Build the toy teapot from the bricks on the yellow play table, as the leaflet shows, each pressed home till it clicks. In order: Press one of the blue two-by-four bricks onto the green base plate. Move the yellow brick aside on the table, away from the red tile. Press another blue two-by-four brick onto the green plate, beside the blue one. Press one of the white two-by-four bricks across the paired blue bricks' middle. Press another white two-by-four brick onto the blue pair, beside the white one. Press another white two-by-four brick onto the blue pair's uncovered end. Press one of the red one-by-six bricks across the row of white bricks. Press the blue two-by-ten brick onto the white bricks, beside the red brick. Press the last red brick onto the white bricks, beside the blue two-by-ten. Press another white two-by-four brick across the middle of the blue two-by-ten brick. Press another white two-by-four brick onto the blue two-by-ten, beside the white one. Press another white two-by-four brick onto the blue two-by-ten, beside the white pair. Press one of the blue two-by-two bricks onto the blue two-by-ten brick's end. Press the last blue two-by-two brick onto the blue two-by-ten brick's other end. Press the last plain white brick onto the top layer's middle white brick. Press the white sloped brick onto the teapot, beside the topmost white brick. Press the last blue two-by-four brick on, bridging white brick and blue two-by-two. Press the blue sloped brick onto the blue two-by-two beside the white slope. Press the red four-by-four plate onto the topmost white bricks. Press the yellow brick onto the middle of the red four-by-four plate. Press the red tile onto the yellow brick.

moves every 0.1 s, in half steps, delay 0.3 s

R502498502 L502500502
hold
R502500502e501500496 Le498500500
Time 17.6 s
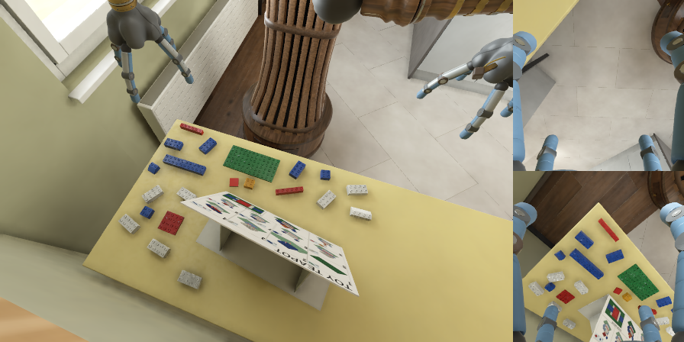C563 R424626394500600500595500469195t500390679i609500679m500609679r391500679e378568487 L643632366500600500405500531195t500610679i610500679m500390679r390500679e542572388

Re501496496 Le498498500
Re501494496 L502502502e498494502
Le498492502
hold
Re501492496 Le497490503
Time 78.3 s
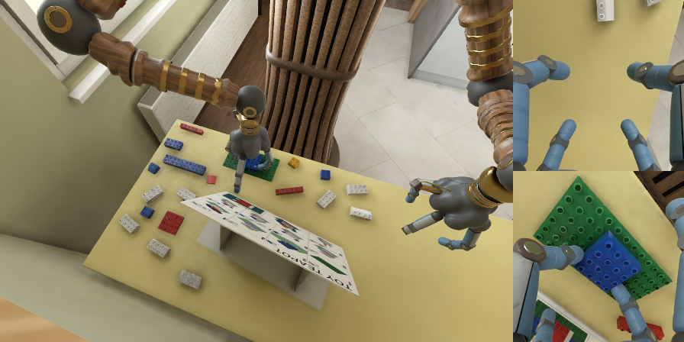C563 R492693353496600491593500465061t500460678i615500677m500541678r384500677e400581375 L614664293501600500458500591106t500563679i563500679m500437679r437500679e664629377

R478432502500504500500i517500490m500505501r483500490
R454426500502512499500i515500489m500502501r484500489
R428450501503516497500i511500491r486500489e446438550
R403482502503516497500i511500492r489500491
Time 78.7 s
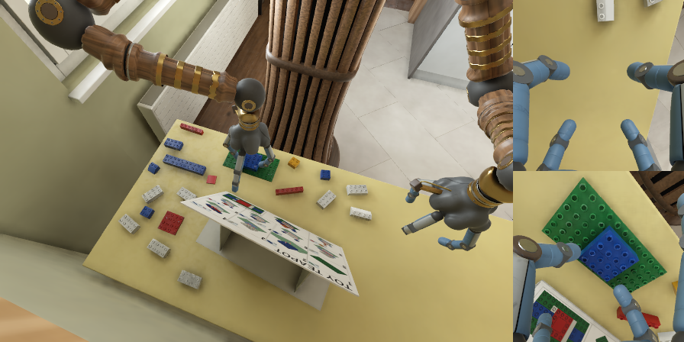C563 R491685353496599491593500464073t500454678i630500670m500546678r372500671e399578376 L614664293501600500458500591106t500563679i563500679m500437679r437500679e664629377

R394504498504518499500i507500495r493500494
R394514492504518499500
R398518483502518499500i501500499
R399518474502518499500e473472551
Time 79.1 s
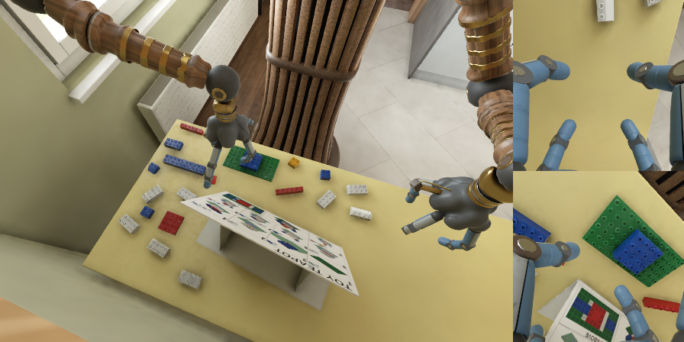C563 R473677353497600493588500453074t500453679i644500659m500547679r357500659e387566387 L614664293500600500458500591106t500563679i563500679m500437679r437500679e664629377

R402516467501518498500r499500500e480474541
R404514462501518498500i502500498
R405512456502518499500i503500497
R407512451502518499500
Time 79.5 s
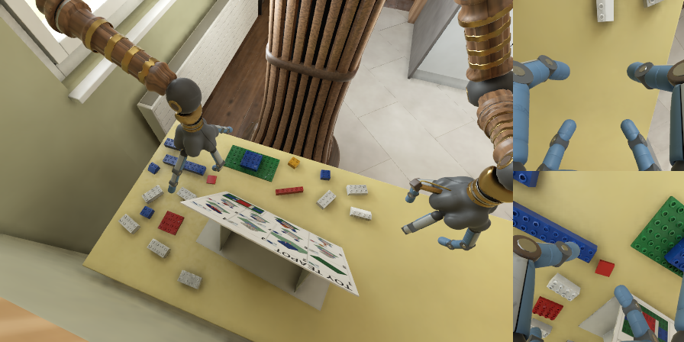C563 R451681349497600496581500441074t500453679i644500659m500547679r355500658e379559402 L614664293501600500458500591106t500563679i563500679m500437679r437500679e664629377

R409514450501518498500
R411512450501518498500e501502498
R416512451502516499500e504504491
R423510455500514500500e504512493
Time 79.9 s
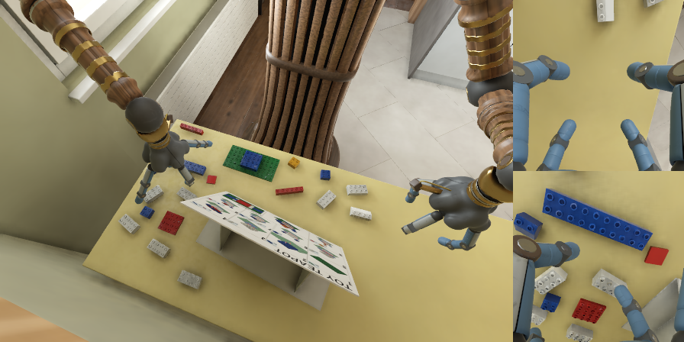C563 R430684338499600498572500431074t500453679i644500660m500547679r354500657e376556407 L614664293501600500458500591106t500563679i563500679m500437679r437500679e664629377

R441508467e504512493
R461504478498504501500e504506491
R481500491
hold
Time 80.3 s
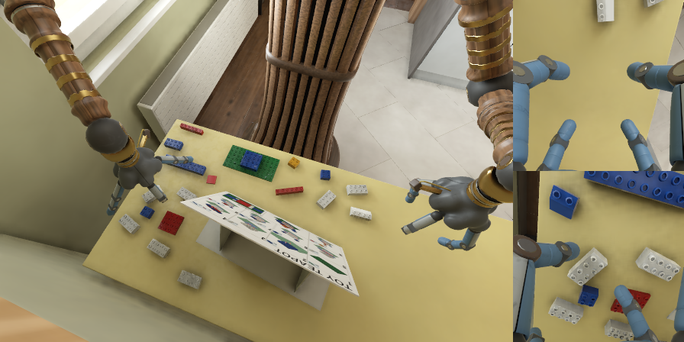C563 R412687328500600500563500423074t500453679i643500660m500547679r354500657e377558407 L614664293501600500458500591106t500563679i563500679m500437679r437500679e664629377

hold
hold
hold
hold
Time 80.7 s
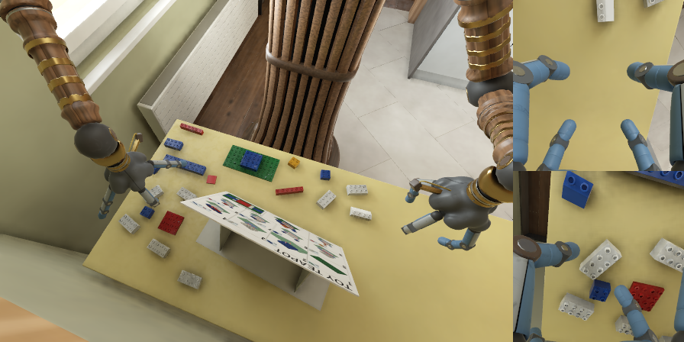C563 R408687325500600499563499422074t500453679i643500660m500547679r354500657e377558407 L614664293501600500458500591106t500563679i563500679m500437679r437500679e664629377

hold
R502500501
hold
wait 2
R502516501500498500500t500505500i502500498m500495500
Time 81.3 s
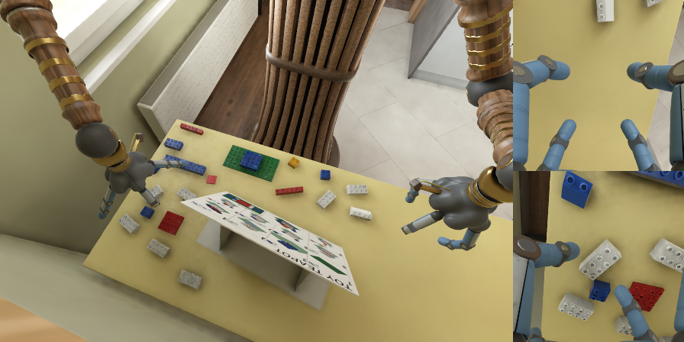C563 R408688325500600499563499422074t500453679i643500660m500547679r354500657e377558407 L614664293501600500458500591106t500563679i563500679m500437679r437500679e664629377

R504534501t500511500m500489500
R502532499t500512500m500488500
R500518500t500512500i503500497m500488500
R501506502t500512500m500488500
Rt500512500m500488500
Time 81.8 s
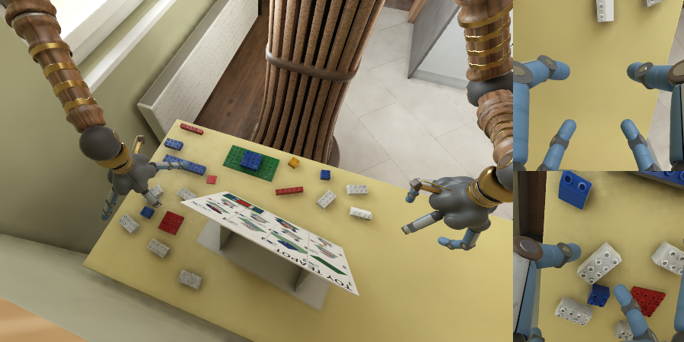C563 R409691325500600500564500423066t500458679i643500661m500544679r354500657e378561406 L614664293501600500458500591106t500563679i563500679m500437679r437500679e664629377

Rt500512500m500487500
Rt500505500m500493499
Rt500507496i502500498m500488494r502500501
R501498502t500518489i499500500m500473483r505500504
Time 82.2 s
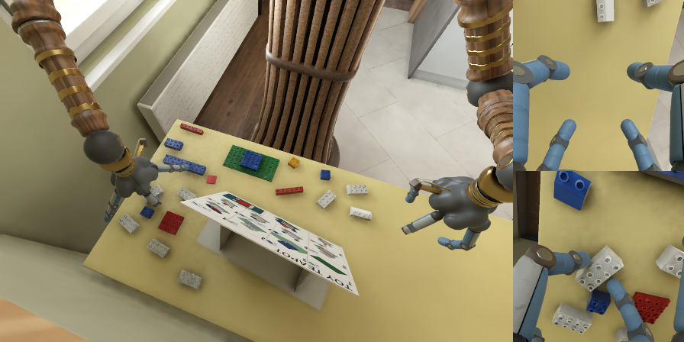C563 R408694325500600499564499423037t500473679i642500661m500529679r354500657e378563405 L614664293501600500458500591106t500563679i563500679m500437679r437500679e664629377

R501486502t500528481i496500503m500461472r507500506
R503474503t500528481i494500505m500461472r508500506
R518466512500498500500t500529481i495500504m500460472r508500506
R535466521502496499500t500528482i496500503r508500506e497472497
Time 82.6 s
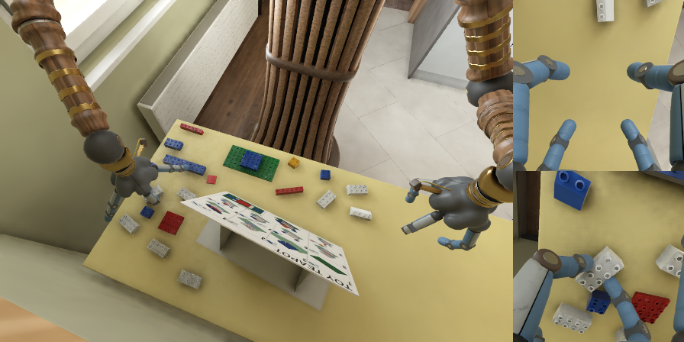C563 R408694325500600499564499423026t500478678i640500663m500523678r356500659e378563405 L614664293501600500458500591106t500563679i563500679m500437679r437500679e664629377

R556470536502490499500m500460471r508500505
R576478549500486500500i497500502r508500505
R584484556500484500500r508500505
R586486557500484500500r508500505e502496493
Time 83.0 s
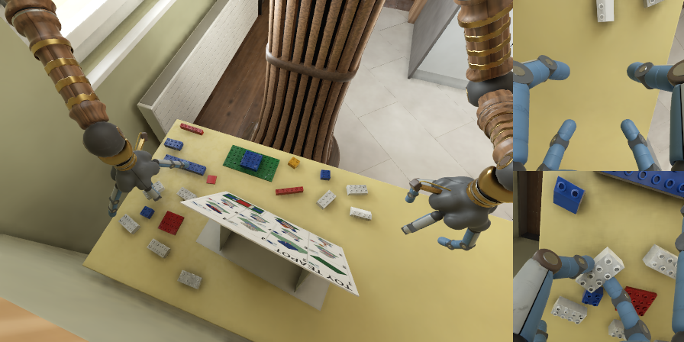C563 R412687328500600500565500424024t500479678i633500669m500523678r365500666e377558406 L614664293501600500458500591106t500563679i563500679m500437679r437500679e664629377

R588488554502484499500i499500500r509500505e504496484
R589488552502482499500e507502479
R589488550502482499500i498500501r506500503e507508479
R590486546501484498500i494500503r505500502e513514472
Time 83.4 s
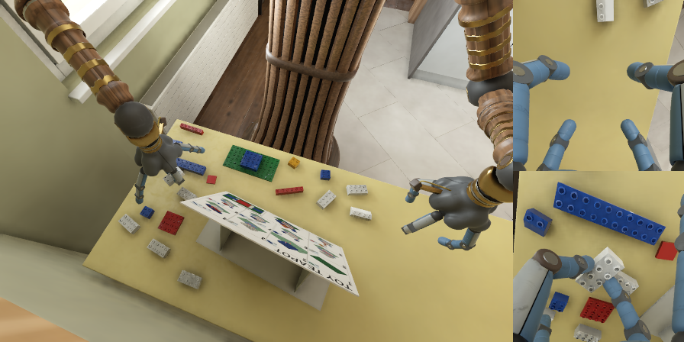C563 R430684339499600499573500432024t500479678i629500671m500523678r374500672e376555408 L614664293501600500458500591106t500563679i563500679m500437679r437500679e664629377

R594486540502484499500e518520460
R597486535500484500500e525520447
R597484527500484500500i495500503e530524442
R597484521502482499500i495500503e536526434
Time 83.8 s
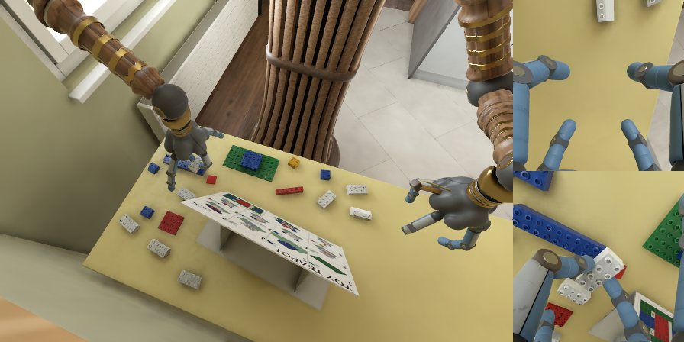C563 R450681350500600500581500442024t500479678i627500672m500523678r382500676e378557403 L614664293501600500458500591106t500563679i563500679m500437679r437500679e664629377

R599488514501482498500e548530426
R598494510499484498500e556534424
R587514507500486500500
R570532505500488500500
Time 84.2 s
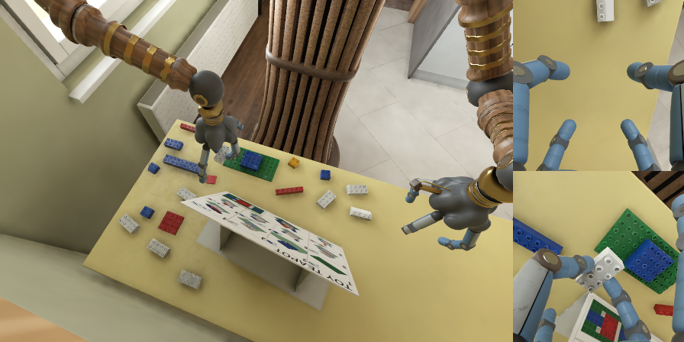C563 R472677356500600500588500453024t500479678i620500675m500523678r385500677e385562390 L614664293501600500458500591106t500563679i563500679m500437679r437500679e664629377

R540536503
R516532504499496498500
R503520503
hold
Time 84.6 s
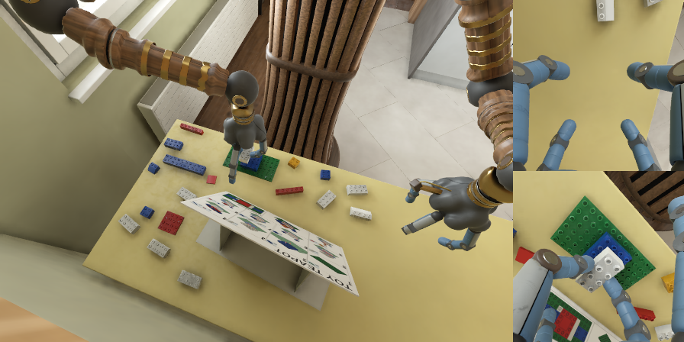C563 R491680357499600500593501463024t500479678i618500677m500523678r385500677e396572375 L614664293501600500458500591106t500563679i563500679m500437679r437500679e664629377

hold
hold
hold
hold
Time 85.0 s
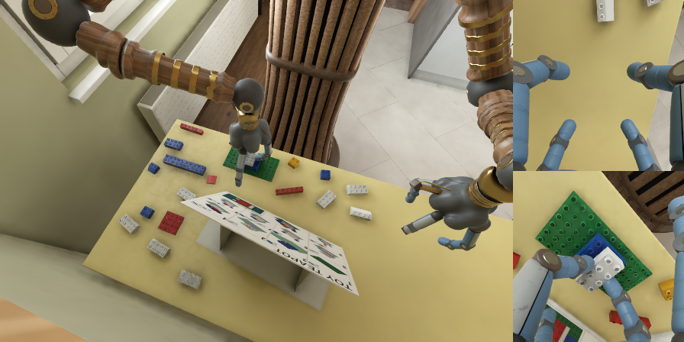C563 R493685357500600500594500465024t500479678i618500677m500523678r385500677e399575374 L614664293501600500458500591106t500563679i563500679m500437679r437500679e664629377

R496498501
hold
hold
hold
R499506504
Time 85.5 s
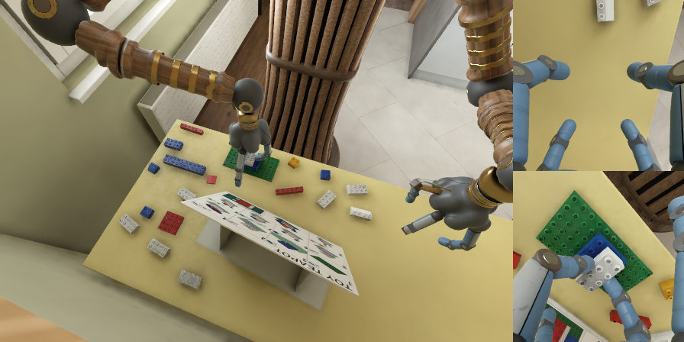C563 R493685357500600500594500465024t500479678i618500677m500523678r385500677e398575375 L614664293501600500458500591106t500563679i563500679m500437679r437500679e664629377

R499514504
R501512502
R501506502
R498502501
R496502501
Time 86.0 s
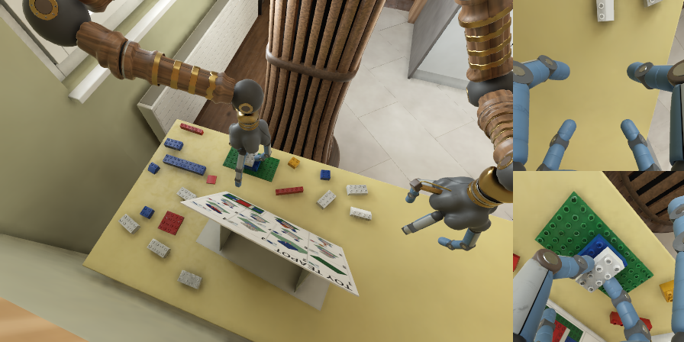C563 R493687357500600500594500465024t500479678i618500677m500523678r385500677e398576375 L614664293501600500458500591106t500563679i563500679m500437679r437500679e664629377

R498502501
R502502501
R503502503
R502502506
R500502506
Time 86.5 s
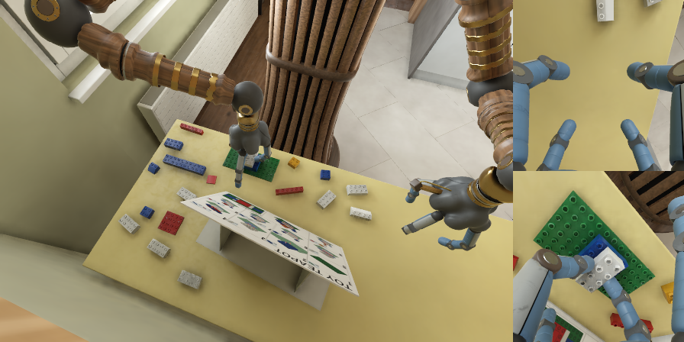C563 R493687357500600500594500465024t500479678i618500677m500523678r385500677e399576375 L614664293501600500458500591106t500563679i563500679m500437679r437500679e664629377

R496502507
R495502504
R496502499
R498504499
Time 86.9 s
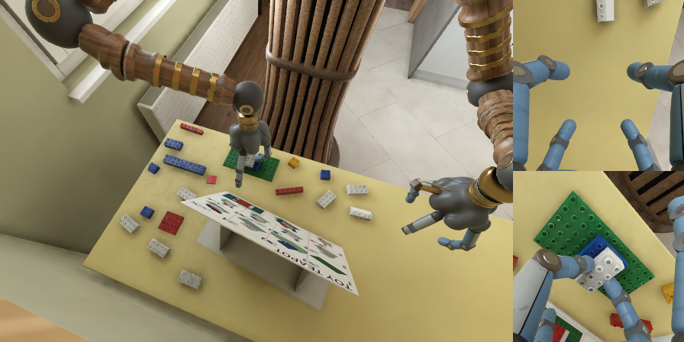C563 R493687357500600500594500465024t500479677i618500677m499523678r385500677e399577375 L614664293501600500458500591106t500563679i563500679m500437679r437500679e664629377

R501506502
R501514504
R501522502
R501524502
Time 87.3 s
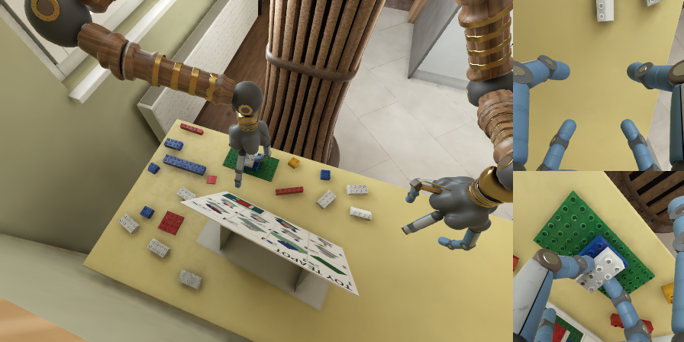C563 R493687357500600500594500465024t500479677i618500677m500523678r385500677e398577375 L614664293501600500458500591106t500563679i563500679m500437679r437500679e664629377

R501522502
hold
hold
R501510502
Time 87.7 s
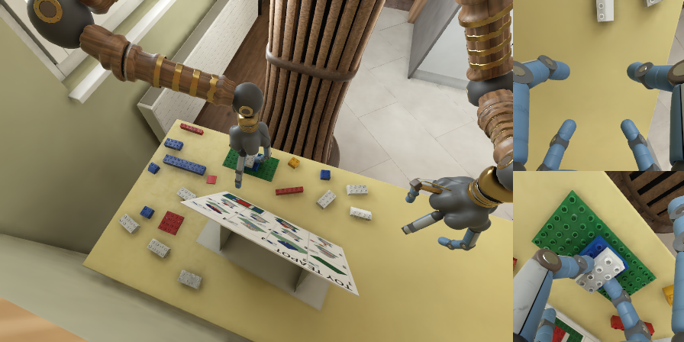C563 R493689357500600500594500465024t500479677i618500677m500523677r385500677e399577375 L614664293501600500458500591106t500563679i563500679m500437679r437500679e664629377

R501502504
R501502504
hold
hold
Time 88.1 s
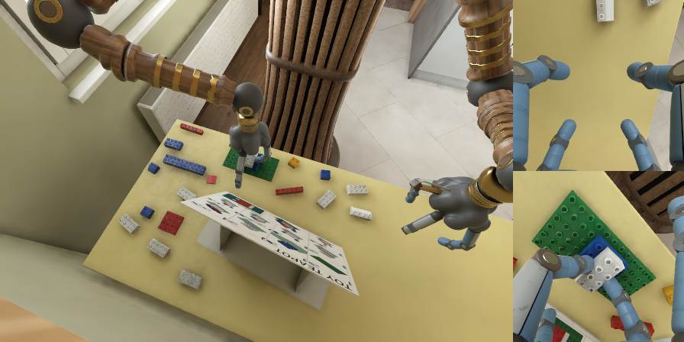C563 R493688357500600500594500465024t500479678i618500677m500523677r385500677e399577375 L614665293501600500458500591106t500563679i563500679m500437679r437500679e664629377

hold
Lr499500500
Lt500507502i512500502m500493501r488500502
Lt500518503i535500501m500478503r465500501
Lt500534503i563500491m500464502r437500491
Lt500536499i567500480m500463499r433500480
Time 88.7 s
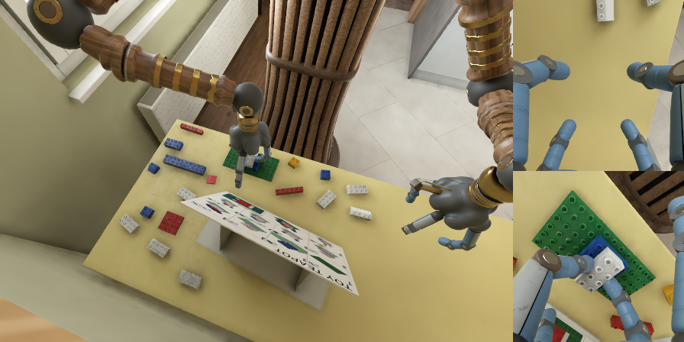C563 R493688357500600500594500465024t500479678i618500677m500523677r385500677e399578375 L614664293501600500458500591106t500563679i563500679m500437679r437500679e664629377

Lt500528497i548500479m500472496r452500479
Lt500515497m500485497
Lt500507498i511500491r489500491
hold
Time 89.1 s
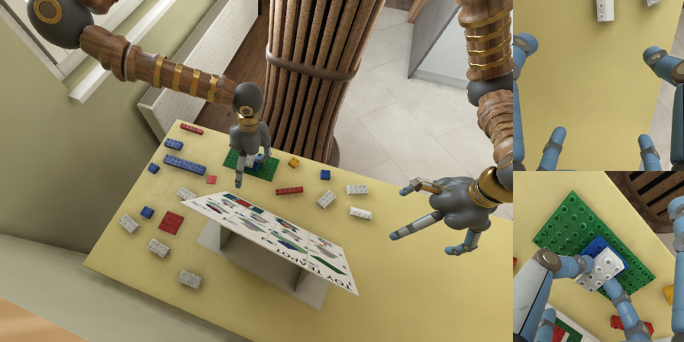C563 R493688357500600500594500465024t500479678i618500677m500523677r385500677e399578375 L614664293501600500458500591170t500594682i619500675m500405682r381500675e664629377

hold
R499502502t500522487i501500499m500469480 L486504508500504500500t500494500m500503500e512488492
R499500502t500508496i500500499m500488494 L473510514500508500500t500488500m500509500e526474489
Rt500499500i501500500m499500500 L464514518500518500500t500487500m500512500e533466483
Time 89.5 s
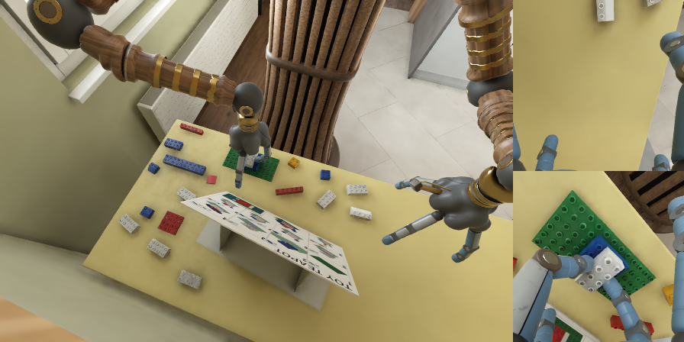C563 R493688357500600500594500465024t500479678i618500677m500523677r385500677e399578375 L614664293501600500458500591195t500610679i644500659m500390679r356500659e664629377

R501498502t500499500i500500501m500501500 L456516522500528500500t500490500m500511500e537460475
Rt500498500i500500501m500501500 L453516524500532500500t500494500m500511500e542448465
R499494502t500498499m500501499 L451518524499534502500t500496500m500511500e542438455
R499474502t500494499i504500497m500505499r494500497e498478492 L451518524501536502500t500496500m500511500e539432446
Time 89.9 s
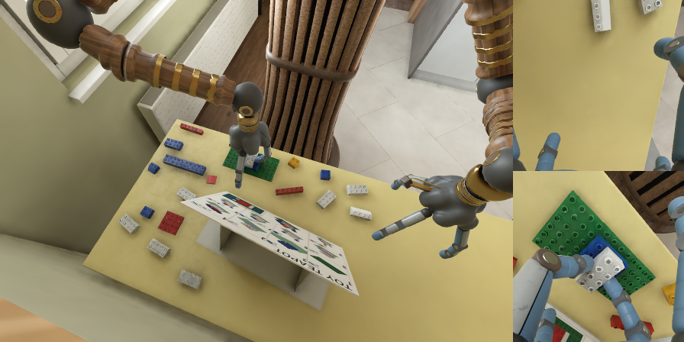C563 R493688357500600500594500465026t500478678i618500676m500524678r385500677e399577375 L609667295501600500465500594181t500599679i646500658m500398679r354500657e669624375

R494450502500502500500t500487500i515500490m500513500r484500491 L451518524501536502500t500494500m500511500e528434438
R473434493500510500500t500483501i516500490m500518501r483500491 L449518525501536504500t500493500m500511500e511458449
R448432485500518500500t500482501i516500489m500520501r483500490 L449518525501536504500t500492500m500511500
R421454476500522500500t500482501i515500489m500519501r486500491 L449518525501536502500t500492500m500511500
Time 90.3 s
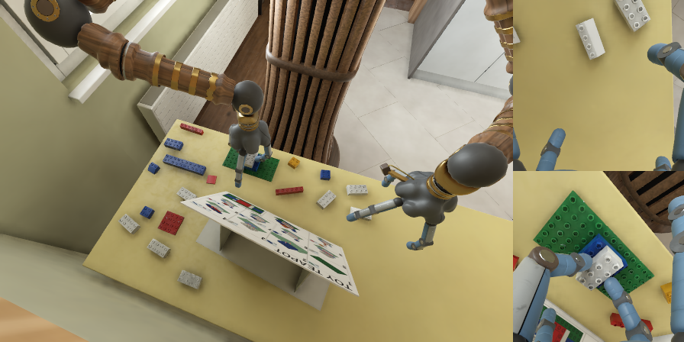C563 R493686357500600500594500465032t500474678i619500677m500526678r384500677e398575375 L598671300502600500491500600161t500592679i646500657m500412679r354500657e678611365

R404484469500524500500t500482500i511500491m500519500r487500490 L449520525501536502500t500492500m500511500
R397506466500524500500t500484500i508500493m500516500 L449520525501536502500t500492500m500511500
R399516466500522500500t500490500r494500495 L451518524498536501500t500492500m500510500
R400518461500516500500i502500498e474478547 L451518524498536501500t500492500m500505500
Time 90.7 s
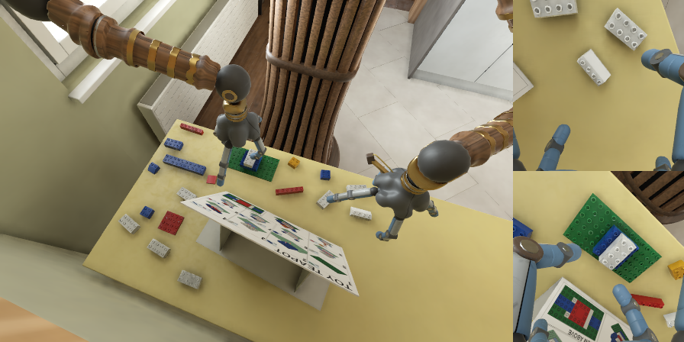C563 R482673354500600500589500454074t500453679i637500664m500547679r364500666e390564382 L587676305501600500519500598139t500583679i646500657m500424679r354500657e678605356

R403518458500510500500 L451520524501536502500t500492500m500504500
R407518455499506502500 L451520524501534502500t500490500
R407518451 L453520524500534500500t500494499i498500502m500513498r502500502e465516470
R408516447 L455518523500534500500t500499500i501500500m500501500r499500500e464518475
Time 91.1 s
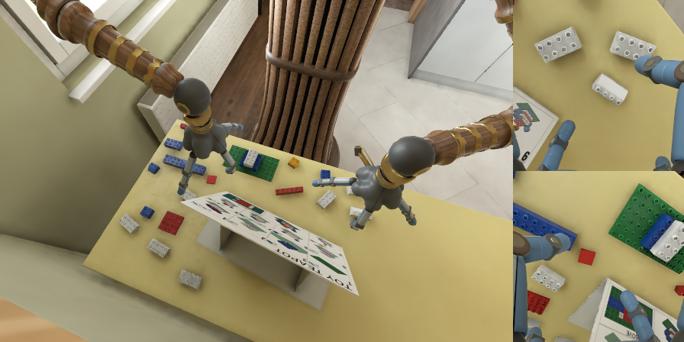C563 R460675345500600500580500440105t500438679i645500658m500562679r354500657e381559396 L576680310501600499546500589117t500573679i646500657m500436679r354500657e673606348

R412514444 L456518522501530502500t500498500m500502500
R415514441 L462514519501520502500m500494500
R416514438e506504486 L471512514500510500500
R418512436e509508481 L484506509500504500500m500497500
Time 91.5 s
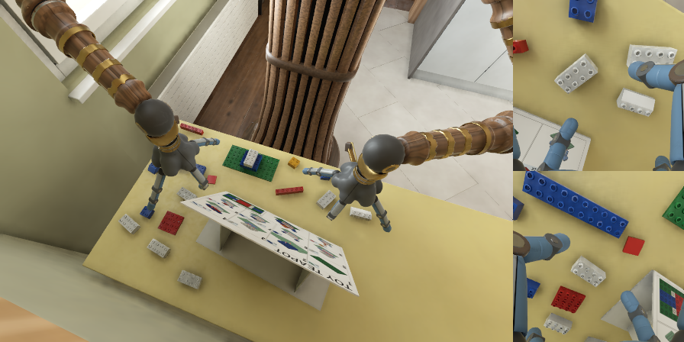C563 R439680334500600500579500438105t500438679i645500658m500563678r354500657e379556400 L565685315500600500568500573102t500565678i645500658m500443678r355500658e666608341

R418512436e511518480
R418514438e514520475
R418512438498500501500e517522470
R423512438e520526467
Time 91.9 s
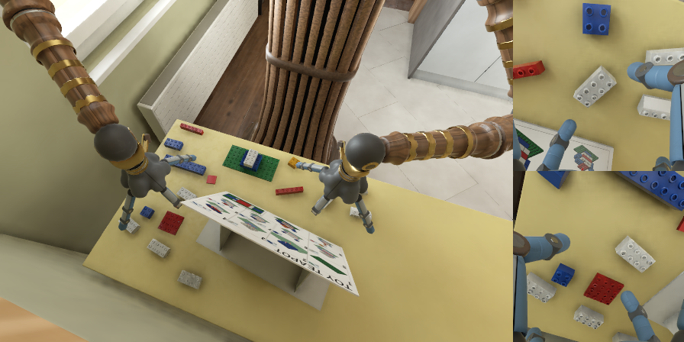C563 R420683320500600500579500438105t500438679i645500658m500563678r354500657e380557398 L558688318500600500575500566105t500563679i646500657m500438679r353500657e660610337

R428512443e522528467
R445508457e519524472
R465504472e515516479
R484500488
